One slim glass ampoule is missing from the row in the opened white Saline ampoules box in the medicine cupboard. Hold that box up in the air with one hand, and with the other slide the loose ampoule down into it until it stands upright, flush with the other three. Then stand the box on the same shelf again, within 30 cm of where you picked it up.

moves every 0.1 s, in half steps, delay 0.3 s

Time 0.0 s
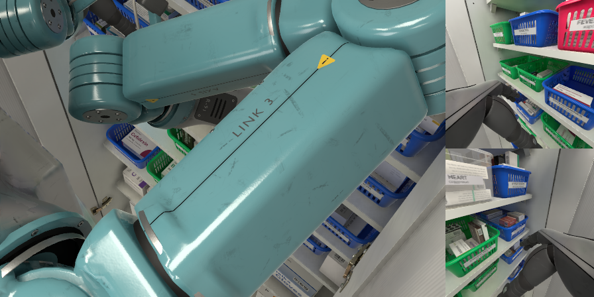C559 R514637353525577559591502459096t515488623i521606624m504606625e534564316 L472639392558577528544500410096t515512623i521394624m504394625e434570411

hold
Rm500498500
Ri498500500m500481499
Ri496500500m500456485
Ri495500500m501446462
Rm502460457
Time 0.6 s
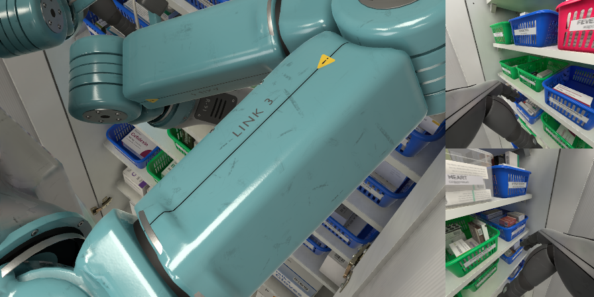C559 R514637353525577559591502459096t515488623i521606624m504606625e534564316 L472639392558577528544500410096t515512623i521394624m504394625e434570411

Ri498500500m502483470
Rm501496488
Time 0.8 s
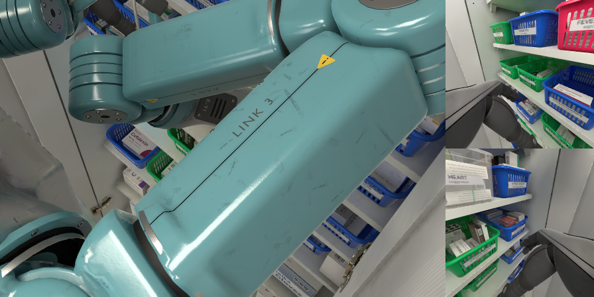C559 R514637353525577559591502459091t515488623i519605624m504582622e534564316 L472639392558577528544500410096t515512623i521394624m504394625e434570411

Rm500499494
Ri500499500m500500495
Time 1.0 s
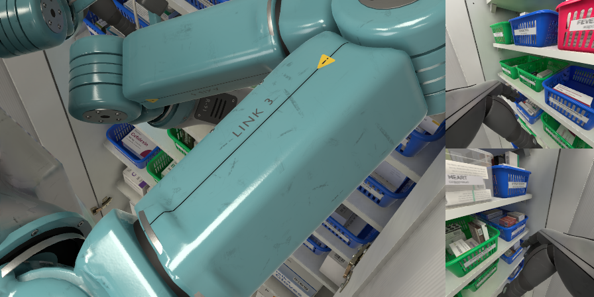C559 R514637353525577559591502459073t515488623i516604624m505548591e534564316 L472639392558577528544500410096t515512623i521394624m504394625e434570411

R498502502t500506501i500494501 L502508500498500500500t500494501i500506501m500506500
R496506504t500511501i500489501 L504520498494502501500t500490501i500510501m500511500
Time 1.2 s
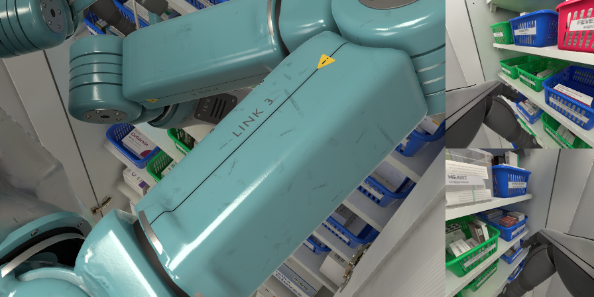C559 R514637353525577559591502459072t515488623i516605624m506544579e534564316 L472639392558577528544500410096t515512623i521394624m504394625e434570411

R493516509500502502500t500512501i500486501 L506542495486504503500t500489503i500507502m500505500
R491524515502504504500t500513500i500486500 L509564491476506504500t500498500i500501500m500501500
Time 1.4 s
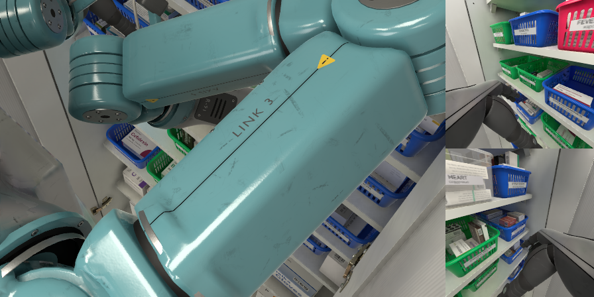C559 R514637353525577559591502459071t515488623i516605624m506543576e534564316 L472639392558577528544500410096t515512623i521394624m504394625e434570411

R488532519502506504500t500512500i500487500 L513584487470506505500t500499500i500501500m500501500
R486538520503508506500t500513500i500488500 L512596483466508503500t500486501i500509501m500506500
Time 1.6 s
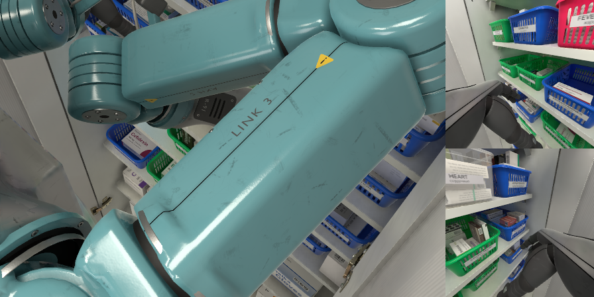C559 R513637353525577559591502459062t515494624i516598625m506544574e534565317 L473641391558577527543499410091t515506624i521401625m504400625e434572412

R486544518505510510500t500513500i500488500 L510600481466510503500t501472500i499518501m500511500
R486548516505512512500t500511500i500488500 L510598477464512502500t500506498i500499499m500501500
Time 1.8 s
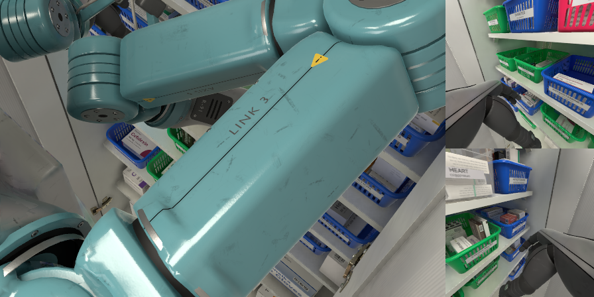C559 R512640355525577559590504458050t515502624i516589625m506544574e533567319 L474648390557580519542492410086t515503626i521403626m504401625e433575413

R485554514505514514500t500509500i500489500 L507596471464512502500t500509499i500495499m500499500
R485558514505516514500t500509500i500496500 L505594469464512502500t499515498i501490498m500496500e475554513
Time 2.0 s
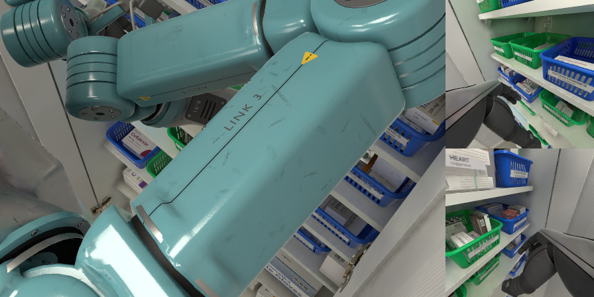C559 R511644357525577559589506455038t515509624i516581625m506544574e532571322 L475658388556583508540482410079t515499626i521406626m504404625e431582416

R483564514508518517500t500508500i499496500 L503592468464514500500i500496499e477554506
R483570514508520519500t501506499i501491498m500500499 L499590466464514498500e472558505
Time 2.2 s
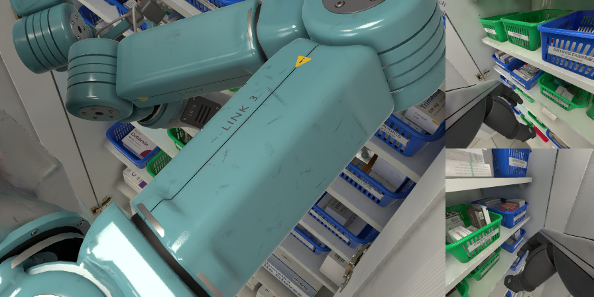C559 R509649358525576560587510451026t515517624i516573625m506544574e531575324 L476668385555583495536471412060t516486626i521414627m504409625e429588417

R483574514510522521500t500501500i500498500m500500501 L496586462463514496500e464562506
R481578514512522523500t500504499i500497499m500500501 L494582460463512496500t500501500e452574505
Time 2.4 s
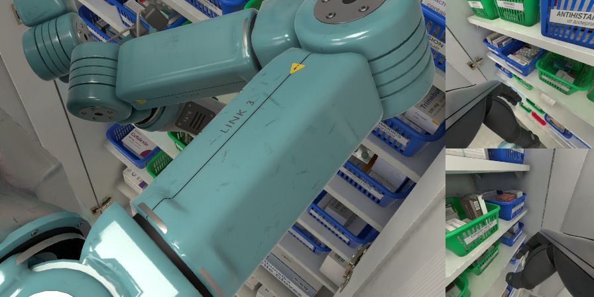C559 R508655360524576560583515446019t515522624i516568625m506543574e531581326 L477679381554582482533459415077t515498625i521407626m504406625e426594419

R478582518515524527500t501514496i501488496m500500498 L492576461463512494500e446578500
R476586521517524528500t499501500i499502500m500501500e502582484 L490570463463512492500e443572496
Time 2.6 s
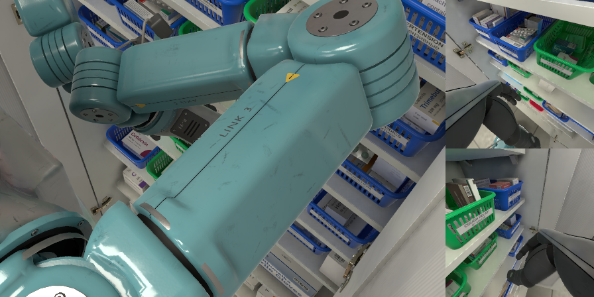C559 R506662361523576560577523441013t515527624i516565625m506543574e530587327 L477688377553578468528448419081t515501624i521405625m504405625e424600419

R478584522519524528500t500503500i500498500m500500499e503588474 L490562463465510492500e449564491
R480584524521524530500t499493502i499508502m500500501 L490556465467508491500e455558489
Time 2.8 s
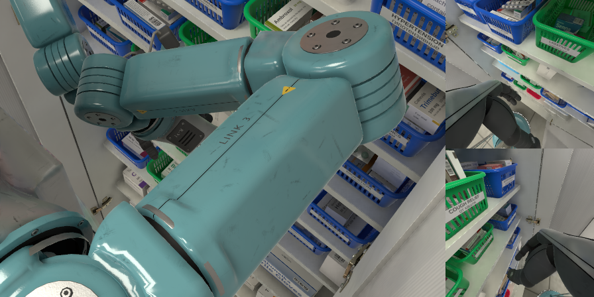C559 R504670363522575562570531436011t516527624i516564625m506543574e530594327 L476697372553572456524437426081t515501624i521405625m504405625e419608420

R479582526523524532500 L491546467467506491500e463546488
R479578528523524532500 L489540471467506489500e471538487
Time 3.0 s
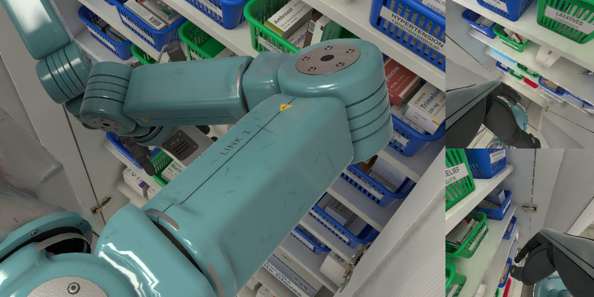C559 R501680366521574564560542432001t516535622i516557623m506544573e530602326 L475704368553564444518427434082t515502624i521405625m504405625e413616419

R479574530526524534500 L487534475469504489500e483528488
R479572532526522536500 L490530477471500489500
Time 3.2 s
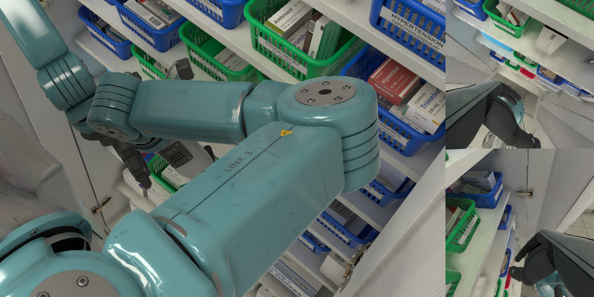C559 R499689368519571568549553431005t515532623i516561624m506544574e530611323 L474710363552555435514419443082t515502624i521405625m504405625e409622418

R479566532526522538500 L492524479471498491500
R481560532528522539500 L492518481471498491500
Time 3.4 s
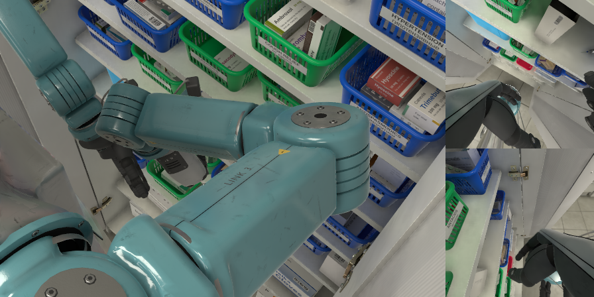C559 R497697371517567572536564432011t515529624i515565625m506544574e529617321 L473714360553545428510412453082t515502624i521405625m504405625e406626416

R483554534528522541500 L493514489471496489500
R483550534527522544500 L491512493473494491500
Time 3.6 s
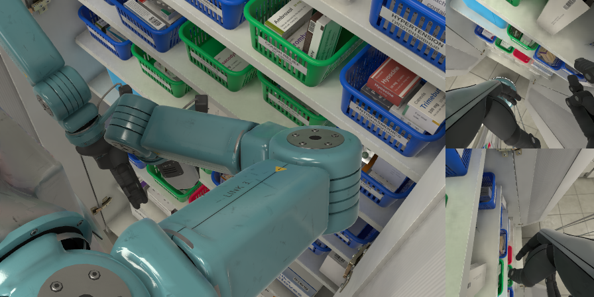C559 R494705375515563576521574436011t515528624i515565625m506544574e528623317 L472717357554534423506407463082t515502624i521405625m504405625e405628415

R483544532525522546500 L491508495473492493500
R483538528525520548500 L491504495471490493500e503518486
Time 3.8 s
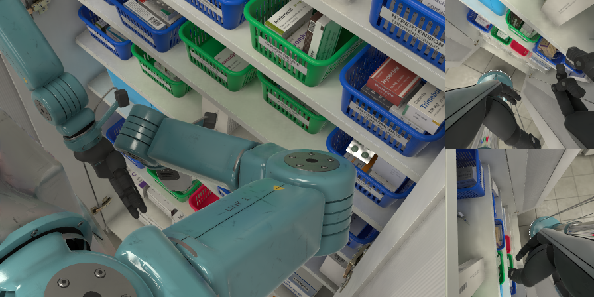C559 R492711379514557581505581442011t515528624i515565625m506544574e527629314 L471718355556524420503404473082t515502624i521405625m504405625e408629414

R485530526523520552500 L492502497471488493500e486526485
R488522523522520554500 L490502501471486495500e476528486
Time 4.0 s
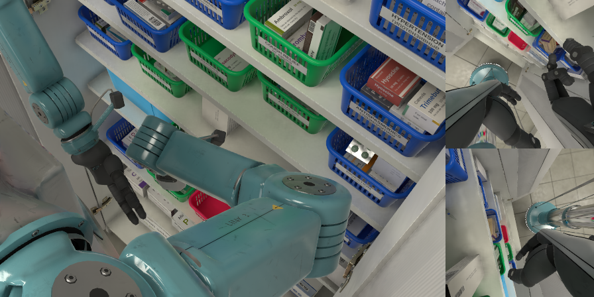C559 R490716382512551585487586450011t515528624i515565625m506544574e525634310 L471719354558514420500401483082t515502624i521405625m504405625e411629413

R490516519520518554500 L490500505471484495500e473528487
R489508515518516556500 L491500507472484497500e474526487
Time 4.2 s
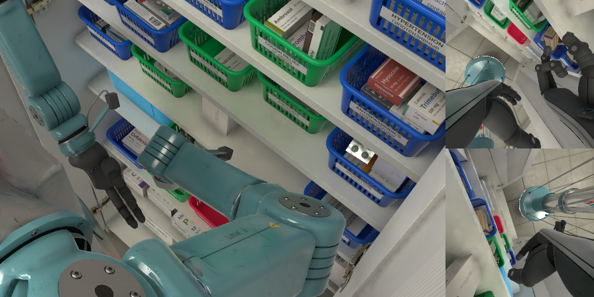C559 R488721385510546588469586459011t515528624i515565625m506544574e524639306 L470720354561504421497400493082t515502624i521405625m504405625e412631411

R493502511516516557500 L489500509472482499500
R499496508516518557500e505480526 L489500509472480501500
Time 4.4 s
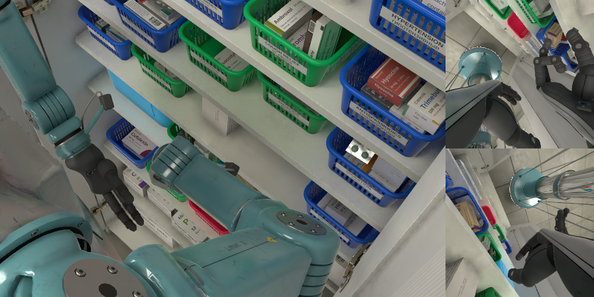C559 R487723388509541591450580468011t515528624i515565625m506544574e523642303 L469719354565494424495400504082t515502624i521405625m504405625e409634410

R504492502514518559500e500488518 L489498511470478505500e471522487
R506488495510516559500e494500505 L489498511467478507500e471522487
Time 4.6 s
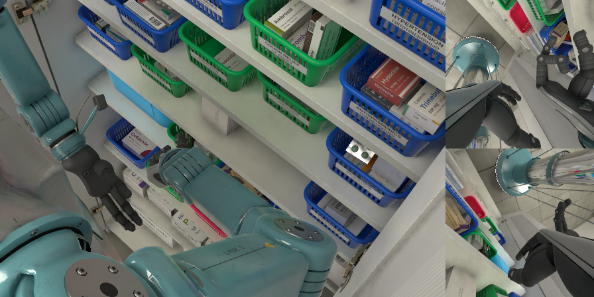C559 R485724389506537593432570477011t515528624i515565625m506544574e522642303 L468719355569485429493401514082t515502624i521405625m504405625e407637408

R507486491510516557500e491512493 L489498511465476510500
R511486487510520557500 L491500509465474512500
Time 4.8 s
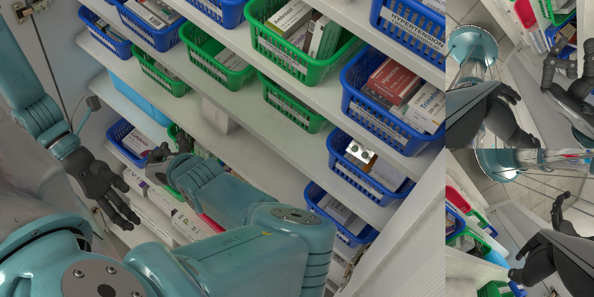C559 R485724390506533594418555486011t515528624i515565625m506544574e523640305 L467719356574478436492403524082t515502624i521405625m504405625e405639407

R518486484511526553500 L493500511461472514500
R524488483511530549500 L495500511459472516500
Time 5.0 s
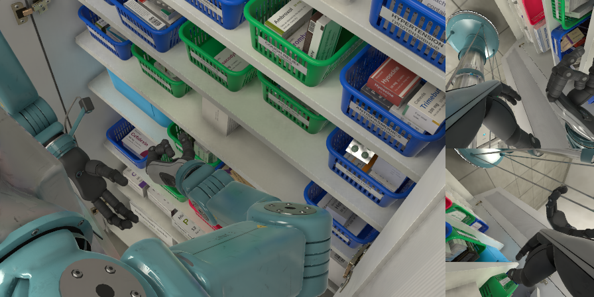C559 R486723390505531595407537493011t515528624i515565625m506544574e522640306 L466718358580473446492407535082t515502624i521405625m504405625e401641406

R532494483511536545500 L499500510458470518500
R538498482510540539500 L505500510458470520500e471512489
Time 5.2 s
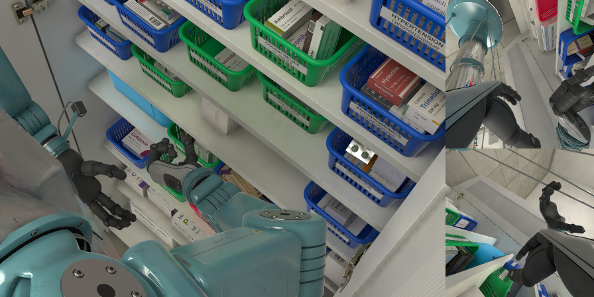C559 R487721389505529596401517500011t515528624i515565625m506544574e521642304 L466718359585470457492411546082t515502624i521405625m504405625e399643404

R542504482507544531500 L511500513458468520500e467512489
R544508481505548526500 L514498517456468521500
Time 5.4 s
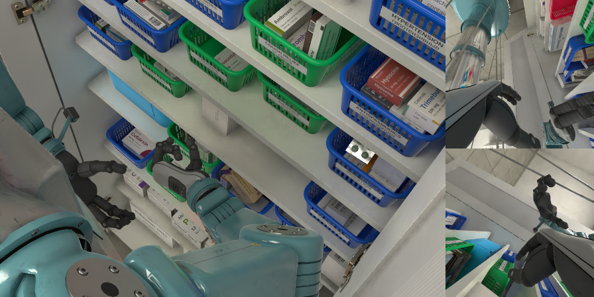C559 R490720387511527596401498512011t515528624i515565625m506544574e520645301 L465718361591470471492419558082t515502624i521405625m504405625e397644403

R548512479500552520500 L520498518456466519500
R550512479498552516500 L526498521458466518500
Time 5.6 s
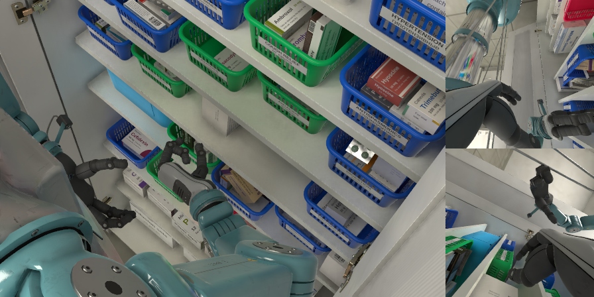C559 R494719385520526594405483525011t515528624i515565625m506544574e518648297 L466718362595473486490428569082t515502624i521405625m504405625e395646402

R550514479493552513500 L533498525460464518500
R548514477489550509500 L535496529462464518500
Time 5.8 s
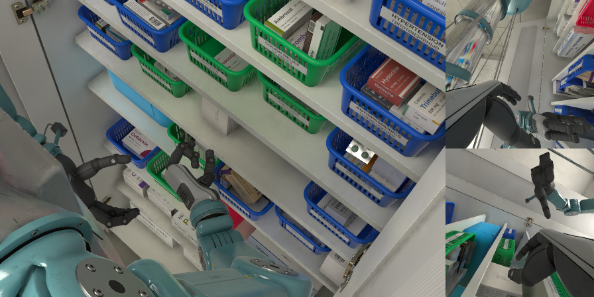C559 R499720383534528590413473541011t515528624i515565625m506544574e516651293 L467718365598480501486439578082t515502624i521405625m504405625e392646401

R544512477485548508500 L537496530461464516500
R542508478483546508500 L540496534461464514500
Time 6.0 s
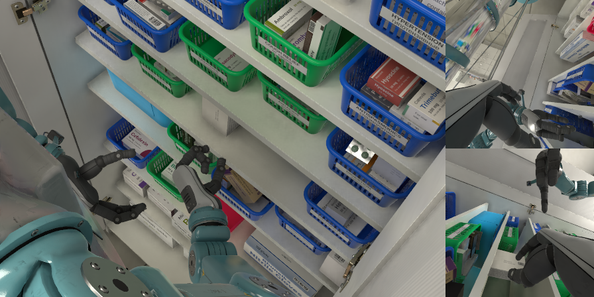C559 R505722381548531582424468557011t515528624i515565625m506544574e514654288 L470718368598487517479451585082t515502624i521405625m504405625e391647401

R538506480481544508500 L542496536461462514500
R534502482479540508500 L544496538463462514500
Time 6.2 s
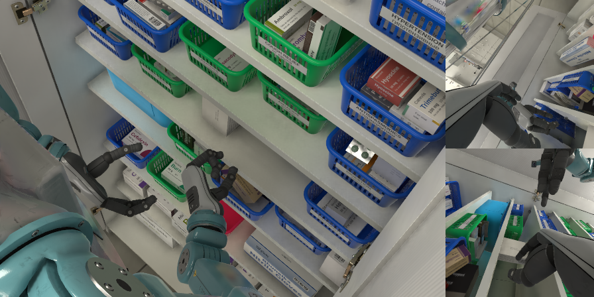C559 R511724378561536570437468571011t515528624i515565625m506544574e513656284 L474718371595497531470462588082t515502624i521405625m504405625e391647401

R527498485477536508500 L544496536463462514500
R521492486473532509500 L542496538463462514500
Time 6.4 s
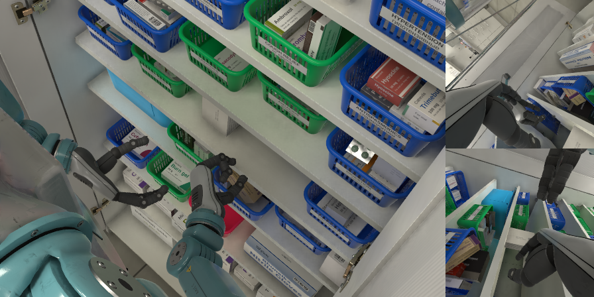C559 R516725375571542556452471583011t515528624i515565625m506544574e511657281 L478718375590507543460473588082t515502624i521405625m504405625e391647400

R517490492473526511500e502498504 L540496534467464513500
R516492500473518511500e509494513 L535496531471468511500
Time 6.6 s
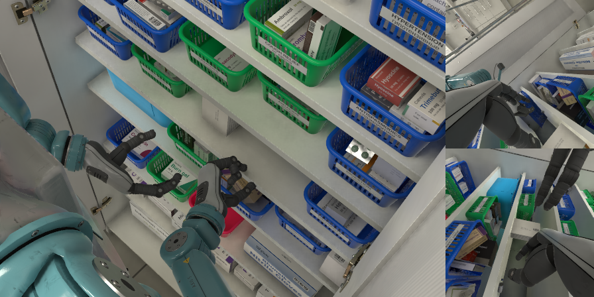C559 R520725372577548542465477591011t515528624i515565625m506544574e509658278 L482718380583518553449483584082t515502624i521405625m504405625e391648400

R524496514479508508500 L526498521477478508500
R529502527486502505500 L516498514486486505500
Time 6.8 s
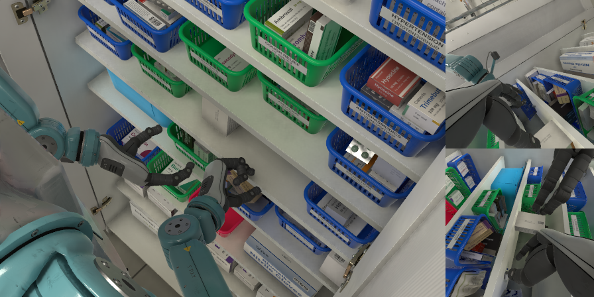C559 R523725370579554527478485596011t515528624i515565625m506544574e508659277 L486718384573530561438491578082t515502624i521405625m504405625e392649399

R536506537492498503500 L507498507494492503500
R538510538496494502500 L502500502
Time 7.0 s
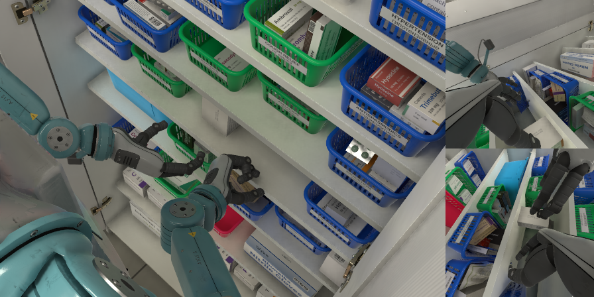C559 R524724370579560516485494599011t515528624i515565625m506544574e509658278 L490718388564540565430497571082t515502624i521405625m504405625e393649398

R532510533500494502500
R522506522500496500500
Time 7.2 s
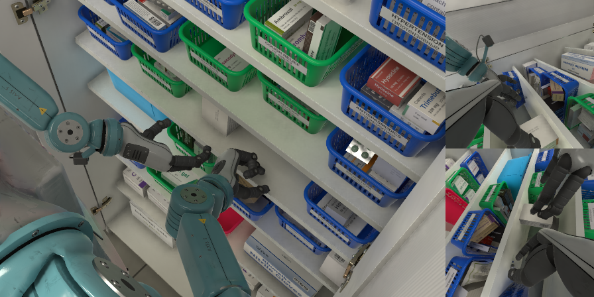C559 R527724372578562512486499599011t515528624i515565625m506544574e510657281 L491718389560545566426499567082t515502624i521405625m504405625e394649398

R511502513
hold
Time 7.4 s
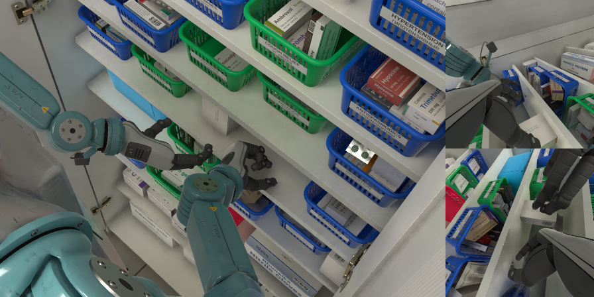C559 R531725377577563512484500599011t515528624i515565625m506544574e511656286 L492718390558546567425500566082t515502624i521405625m504405625e394649398

hold
hold
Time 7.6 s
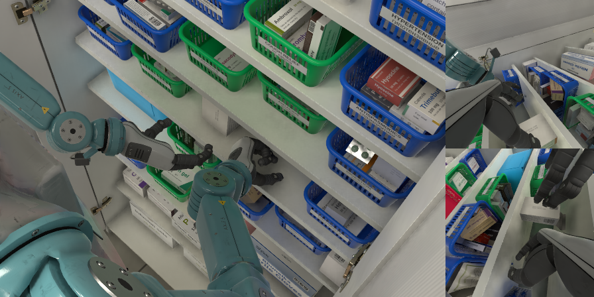C559 R534726379577563513483500598011t515528624i515565625m506544574e511655288 L492719390558546567425500566082t515502624i521405625m504405625e394649398

R504502504
R509502509
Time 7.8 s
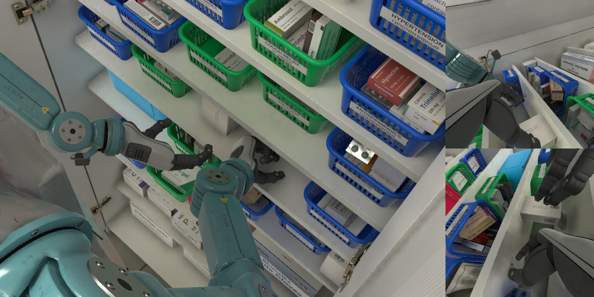C559 R534726380577563514482500598011t515528624i515565625m506544574e511655289 L492719390559546567425500566082t515502624i521405625m504405625e394649398

R518502520
R523502528502500502500
R525506528
